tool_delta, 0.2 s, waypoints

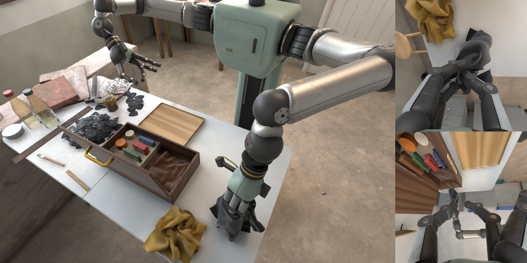R -255 468 710, 52 66 -54, 67 7 74, 13, tips 0 -16 145, 23 103 129, 0 14 147, -23 103 129. L 84 577 239, -16 97 -16, 67 23 71, 0, tips 0 6 145, 23 2 145, 0 -11 148, -23 4 144. Base. Camera 729, -3 74 67, 100 4 0

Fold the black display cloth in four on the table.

R500500500500500500501t500500500i500500500m500500500r500500500 L506507472503501501500t500488495i500501499m500511496r500501500 B500500500
